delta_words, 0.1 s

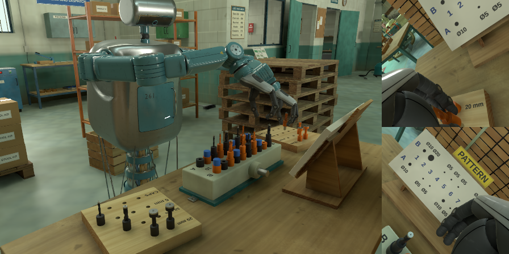R 236 239 967, 4 100 0, 84 -4 -54, 27, tips 15 26 124, 24 70 126, 6 67 125. L 386 330 1188, 0 100 0, -93 0 36, 11, tips 15 -33 124, 24 -58 126, 7 -59 125. Base. Camera 1238, -1 28 96, 100 2 0

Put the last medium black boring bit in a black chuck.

R left 36 up 10 near 35 cw 2 open 1t500500499i500498500m500500500 L left 28 up 9 near 26 cw 4 close 11t502484495i498509497m500508497 B500500500
